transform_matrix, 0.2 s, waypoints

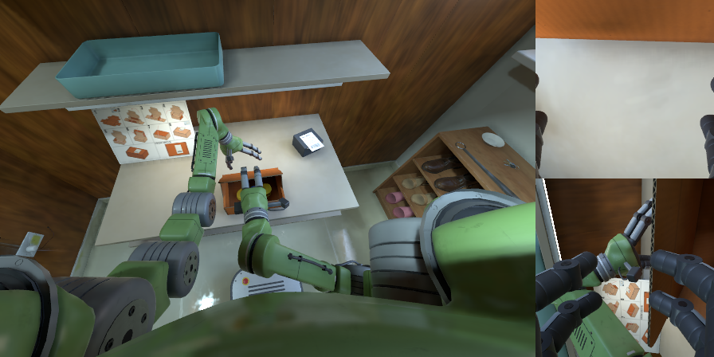R 395 -2 299, 94 1 -34, -34 0 -94, 40, tips 18 -28 147, 18 28 146, -18 28 146, -18 -28 147. L 607 24 118, -2 -37 -93, 4 93 -37, 126, tips 19 74 146, 18 -74 147, -18 -74 147, -18 74 147. Base. Camera 102 -11 778, 51 -7 -86, -14 -99 0
right matrix: 0.006 -0.342 0.940 0.395 -1.000 0.002 0.007 -0.002 -0.004 -0.940 -0.342 0.299; gripper: 0.040; thumb: 0.018 -0.028 0.147; index: 0.018 0.028 0.146; middle: -0.018 0.028 0.146; ring: -0.018 -0.028 0.147
left matrix: -0.999 0.038 -0.016 0.607 0.042 0.928 -0.369 0.024 0.001 -0.370 -0.929 0.118; gripper: 0.126; thumb: 0.019 0.074 0.146; index: 0.018 -0.074 0.147; middle: -0.018 -0.074 0.147; ring: -0.018 0.074 0.147
base: 0.000 0.000 0.000

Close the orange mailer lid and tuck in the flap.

right matrix: 0.006 -0.342 0.940 0.394 -1.000 0.001 0.007 -0.001 -0.004 -0.940 -0.342 0.299
left matrix: -0.999 0.039 -0.011 0.606 0.040 0.927 -0.372 0.025 -0.004 -0.372 -0.928 0.118; middle: -0.018 -0.073 0.147
